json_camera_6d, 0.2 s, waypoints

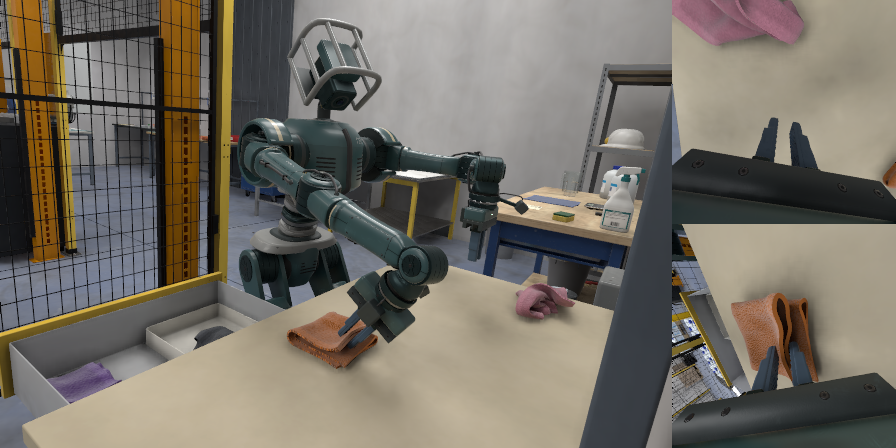R 25 205 775, -54 67 50, 62 73 -29, 17. L 339 76 1034, -8 97 24, -60 14 -79, 18. Base. Camera 568, 8 -97 -24
{"right": {"position": [0.025, 0.205, 0.775], "rotation": [0.563, -0.154, 0.812, 0.623, 0.725, -0.294], "gripper": 0.017}, "left": {"position": [0.339, 0.076, 1.034], "rotation": [0.800, 0.203, -0.565, -0.595, 0.143, -0.791], "gripper": 0.018}, "base": [0.000, 0.000, 0.000]}

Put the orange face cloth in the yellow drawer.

{"right": {"position": [0.026, 0.205, 0.775], "rotation": [0.564, -0.156, 0.811, 0.623, 0.725, -0.294], "gripper": 0.017}, "left": {"position": [0.339, 0.076, 1.034], "rotation": [0.799, 0.204, -0.565, -0.595, 0.144, -0.791], "gripper": 0.018}, "base": [0.000, 0.000, 0.000]}
